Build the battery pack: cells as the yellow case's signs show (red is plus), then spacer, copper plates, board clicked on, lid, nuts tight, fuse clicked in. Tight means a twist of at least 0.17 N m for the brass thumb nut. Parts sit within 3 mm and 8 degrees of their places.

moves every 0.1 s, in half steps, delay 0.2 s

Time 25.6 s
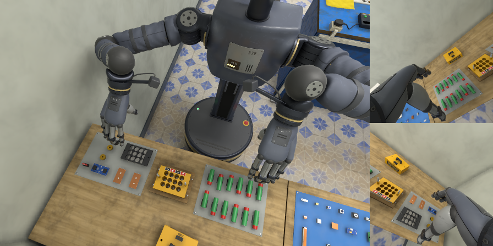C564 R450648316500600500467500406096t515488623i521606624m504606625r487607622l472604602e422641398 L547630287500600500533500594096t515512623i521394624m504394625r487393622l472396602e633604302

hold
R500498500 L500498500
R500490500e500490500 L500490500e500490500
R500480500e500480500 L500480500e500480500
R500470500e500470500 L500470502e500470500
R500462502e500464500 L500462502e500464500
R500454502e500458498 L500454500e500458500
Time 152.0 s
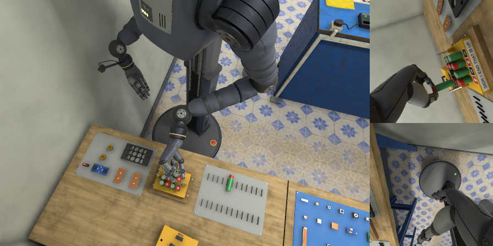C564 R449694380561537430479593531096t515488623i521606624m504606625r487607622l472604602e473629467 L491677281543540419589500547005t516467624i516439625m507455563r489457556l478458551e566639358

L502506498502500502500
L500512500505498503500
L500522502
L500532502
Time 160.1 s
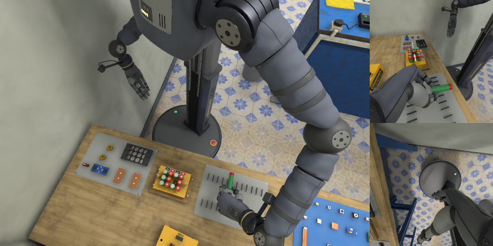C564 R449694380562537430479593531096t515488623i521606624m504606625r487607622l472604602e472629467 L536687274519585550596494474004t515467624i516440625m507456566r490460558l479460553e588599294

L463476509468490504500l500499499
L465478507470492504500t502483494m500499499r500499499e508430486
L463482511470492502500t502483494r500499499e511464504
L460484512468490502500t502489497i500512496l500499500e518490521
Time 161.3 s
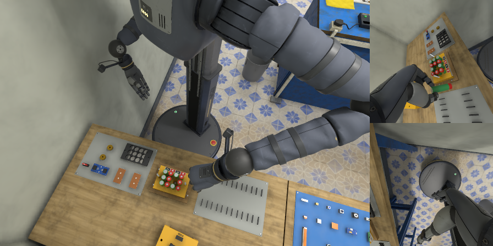C564 R449694380561537430479593531096t515488623i521606624m504606625r487607622l472604602e473629467 L510675279511598481599489502006t516468624i515439626m507455562r490457556l478458551e598596309

L425498514442484503500t501490497i502511496
L425504514442484503500t500491498i501510497
L434514515445486502500t501489497i502511496
L449520512457490500500t501487496i502513496
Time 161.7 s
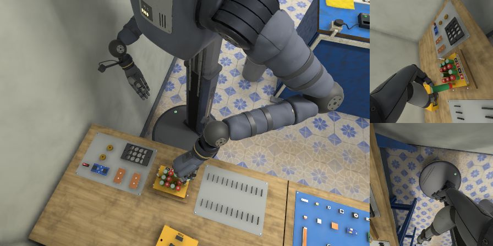C564 R449694380561537430479593531096t515488623i521606624m504606625r487607622l472604602e473629467 L493674281514581443598496518005t516468624i515440625m507455562r490457556l478458551e586627337

L475516507475496499500t501485495i503515495
L494510501492500500500t501489497i502510497
Lt500492498i501508498
hold
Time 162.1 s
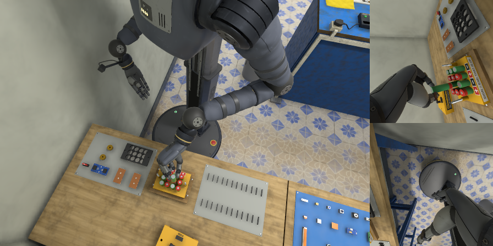C564 R448694380561537430479593531096t515488623i521606624m504606625r487607622l472604602e473629467 L486676282517568429597500523005t516467624i516440625m507455562r490457556l478458551e575635353

Li501509497
L500500502
hold
hold
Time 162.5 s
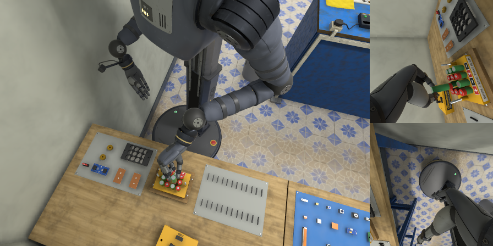C564 R449694380561537430479593531096t515488623i521606624m504606625r487607622l472604602e473629467 L487676282516568429597500522005t516468624i516439626m507455562r490457556l478458551e575635353

L500504500504500501500
L500510500510500500500
L500520500508500500500
L498532500
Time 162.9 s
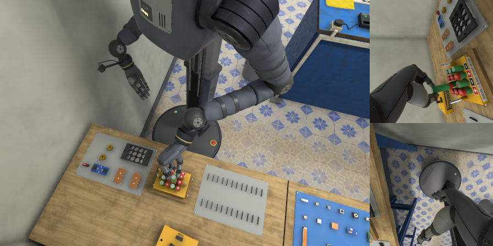C564 R449694380561537430479593531096t515488623i521606624m504606625r487607622l472604602e472629467 L487677282516570430597500522006t516468624i516439625m507455562r490457556l478458551e575635351

L500538502
L500534502
L500528500
L500520498
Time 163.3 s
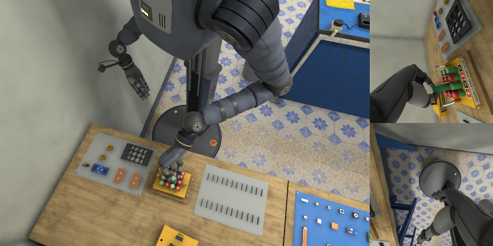C564 R449694380561537430479593531096t515488623i521606624m504606625r487607622l472604602e473629467 L487685282516572432597499523006t516468624i516439625m507455562r490457556l478458551e574635352

L500512500
hold
hold
L500500500
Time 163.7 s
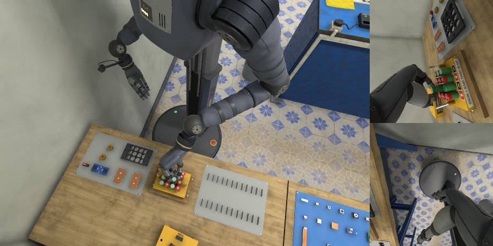C564 R449694380561537430479593531096t515488623i521606624m504606625r487607622l472604602e473629467 L487688282516571432597499522006t516468624i516439625m507455562r490457556l478458551e573636353

hold
L500510500
L500520500
L500518500
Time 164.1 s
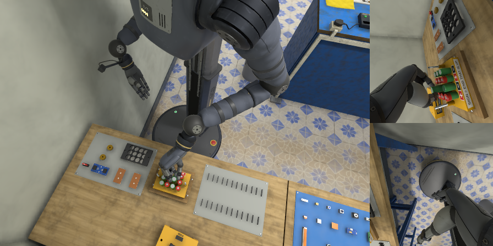C564 R449694380561537430479593531096t515488623i521606624m504606625r487607622l472604602e473629467 L487688282516571432597499522006t516468624i516439625m507455562r490457556l478458551e573636353

hold
hold
Lt501492498i501507498
L500500500t500497499i500503499
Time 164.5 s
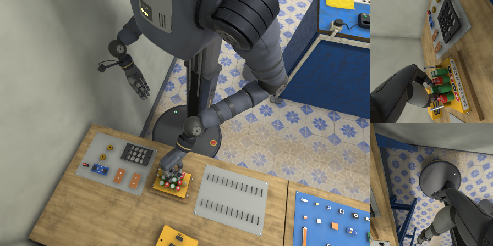C564 R449694380561537430479593531096t515488623i521606624m504606625r487607622l472604602e473629467 L487691282516572432597499522006t516468624i516439625m507455562r490457556l478458551e572636354

Lt500501500i500499500
Lt500502500i500499500
L500500500t500503500i500498500
Lt500504500i500496500
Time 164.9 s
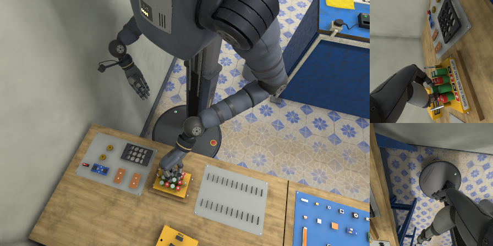C564 R449694380561537430479593531096t515488623i521606624m504606625r487607622l472604602e473629467 L487691282516572432597499522008t516469624i516438626m507455562r490457556l478458551e572636354

Lt500509500i500491500m500500502r500501502l500501501
Lt500516500i500483500m500501507r500502506l501502505
Lt500522500i500478500m499501508r500501504l501503504
Lt499525500i499470499m499501507r500503504l500501504
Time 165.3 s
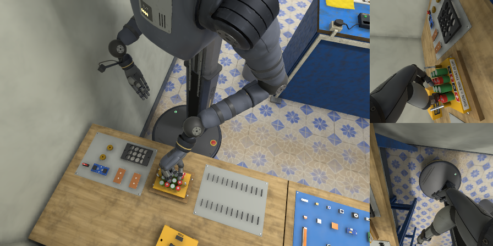C564 R449694380561537430479593531096t515488623i521606624m504606625r487607622l472604602e473629467 L487691282516572432597499522022t516479625i516429625m507455565r490458559l478459553e572636354

Li499468498m500500505r500502504l500500503
Li500482498m500500503
Li500499500l501500502
L500482500i500505502m500500501r500499502
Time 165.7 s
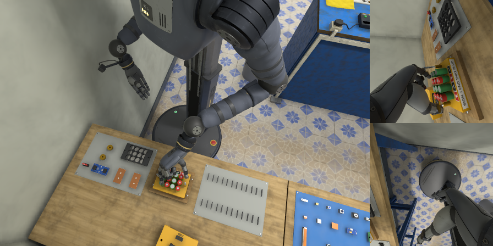C564 R449694380561537430479593531096t515488623i521606624m504606625r487607622l472604602e473629467 L487691282516572432597499522061t515503625i515398624m506456573r490461563l478460557e572636354

L498456502502498502500i500505501
L476450515510484508500l500501501
L445462533520466519500e439530530
L423476545525456526500e417540524
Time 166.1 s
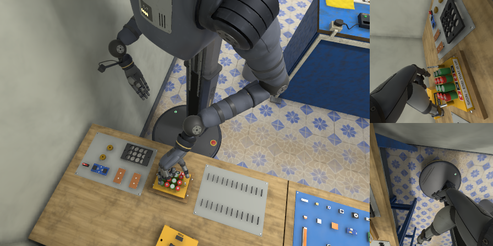C564 R449694380561537430479593531096t515488623i521606624m504606625r487607622l472604602e473629467 L486685283517573433597500524060t514504624i515402626m506456574r490460566l479460559e571637354

L416488549528452527500e412538511
L418500550527452525500e413532502
L420504548528452527500e416526496
L422512548530452527500e421522491
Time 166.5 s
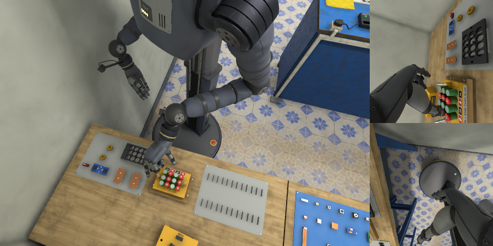C564 R448694380561537430479593531096t515488623i521606624m504606625r487607622l472604602e473629467 L470682293520587454583509555060t514504624i515402625m506456574r490460566l478461559e553645358

L424520547530452527500e424518484
L427534546528452527500e433514480
L433548541528452527500e443510476
L453558529525458524500e461508469
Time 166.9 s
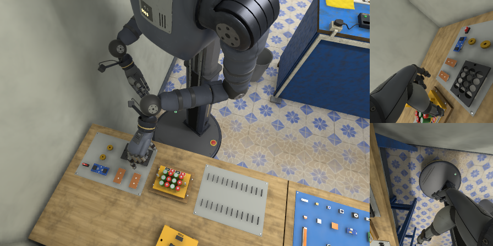C564 R449694380561537430479593531096t515488623i521606624m504606625r487607622l472604602e473629467 L454685304514597480557509582060t514504624i515402625m506456574r490460566l478461559e537648355

L474560515522466520500e483506465
L491548506515478513500e498504468
L498524500e501502475
L500508500e503500485
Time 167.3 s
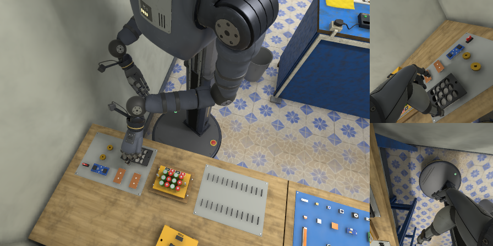C564 R449694380561537430479593531096t515488623i521606624m504606625r487607622l472604602e473629467 L444698310501600500530500596060t514504624i515402625m506456574r490460566l478461559e532650348

L500502500500500500500e500500492
hold
hold
L502514502t501499500i500502500e505500485
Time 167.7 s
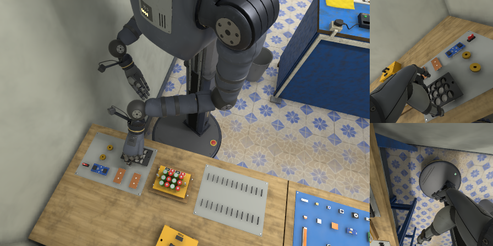C564 R449694380561537430479593531096t515488623i521606624m504606625r487607622l472604602e473629467 L444700310500600500529500596060t514504624i515402625m506456574r490460566l478461559e532650346

L505530503t501496500i500506500e507500470
L504532501e505500471
L500522500t500496500i500505500e502500477
L500512500t500496500i500505500e500500480
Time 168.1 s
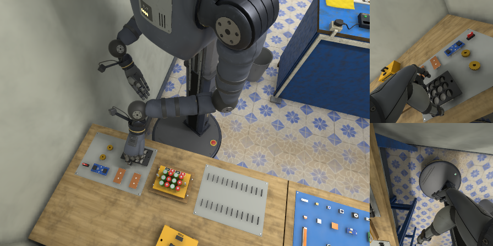C564 R449694380561537430479593531096t515488623i521606624m504606625r487607622l472604602e473629467 L445704311500600500529500596055t515502625i515406625m506456574r490460566l478461559e533650342

Lt500496500i500505500e501500482
Lt500496500i500505500
Lt500496500i500501500
Lt500496500i500505500
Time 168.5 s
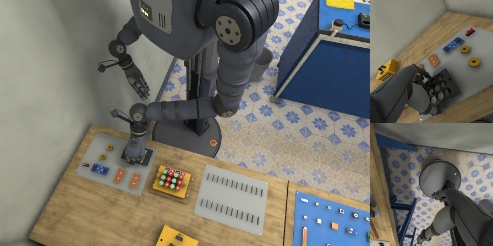C564 R449694380561537430479593531096t515488623i521606624m504606625r487607622l472604602e473629467 L445706311500600500529500596048t515497625i515412625m506456574r490460566l478461559e533650338

L500498500t500488500i500513500m500500497r500500498l501499498
L500484500t500481500i501521499r500500497
L500468500t501480499i502521498m500500497r500500497l501499497
L504454497t501478499i502522498m500500497r500500497e506498480
